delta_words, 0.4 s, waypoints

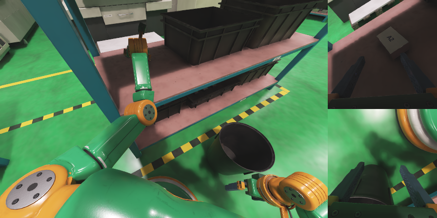R 284 507 10, 0 100 0, -95 0 30, 80. L -132 267 541, -23 54 81, 96 26 10, 80. Camera 782, 0 78 62, 100 0 0

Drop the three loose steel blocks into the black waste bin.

R tipaway 0 L right 25 down 3 away 23 tipaway 10 cw 3 tipright 9
